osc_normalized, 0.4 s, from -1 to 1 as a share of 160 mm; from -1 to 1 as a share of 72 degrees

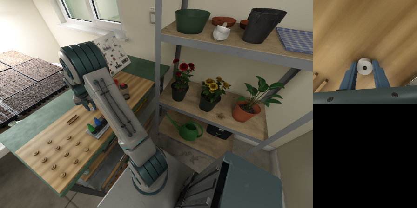R 589 -86 868, -1 0 -100, -60 -80 1, 28. Base. Camera -33 85 1458, 37 -55 -75, -83 -56 0

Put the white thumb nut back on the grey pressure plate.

[-0.006, 0.004, 0.380, 0.000, 0.000, -0.010, 1.00, 0.000, 0.000, 0.000]
